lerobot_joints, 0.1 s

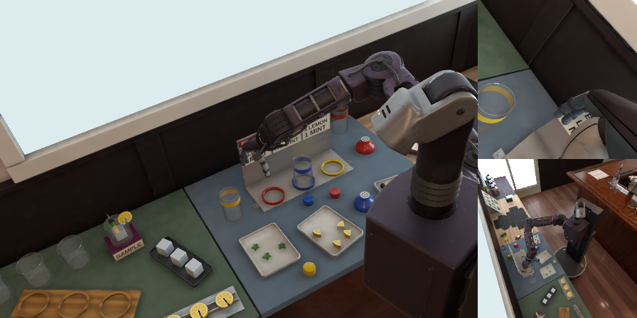R joints 101 32 -114 97 -121 57 -103, 581 -87 140, 0 0 -100, 100 3 0, 72, tips 13 -3 105, 20 82 106, 5 82 106, -9 34 55, -19 34 49. Torso joints 552. Base. Camera -163 480 966, 63 -44 -64, -66 -74 -14
{"j1.pos": 100.9, "j2.pos": 32.4, "j3.pos": -114.4, "j4.pos": 97.3, "j5.pos": -121.2, "j6.pos": 56.9, "j7.pos": -102.7, "grip.pos": 90, "thumb_x.pos": 13.0, "thumb_y.pos": -3.1, "thumb_z.pos": 104.8, "index_x.pos": 20.0, "index_y.pos": 82.0, "index_z.pos": 105.5, "middle_x.pos": 5.3, "middle_y.pos": 82.0, "middle_z.pos": 105.6, "ring_x.pos": -8.6, "ring_y.pos": 33.8, "ring_z.pos": 55.0, "little_x.pos": -18.5, "little_y.pos": 33.7, "little_z.pos": 49.3, "t1.pos": 552.4, "forward.pos": 0.0, "left.pos": 0.0, "turn_left.pos": 0.0}

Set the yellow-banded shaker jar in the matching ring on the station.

{"j1.pos": 98.3, "j2.pos": 23.4, "j3.pos": -112.7, "j4.pos": 90.5, "j5.pos": -121.5, "j6.pos": 60.4, "j7.pos": -96.6, "grip.pos": 90, "thumb_x.pos": 12.9, "thumb_y.pos": -3.1, "thumb_z.pos": 104.8, "index_x.pos": 20.0, "index_y.pos": 82.2, "index_z.pos": 105.3, "middle_x.pos": 5.2, "middle_y.pos": 82.3, "middle_z.pos": 105.4, "ring_x.pos": -8.6, "ring_y.pos": 33.9, "ring_z.pos": 55.2, "little_x.pos": -18.2, "little_y.pos": 34.0, "little_z.pos": 49.1, "t1.pos": 552.4, "forward.pos": 0.0, "left.pos": 0.0, "turn_left.pos": 0.0}
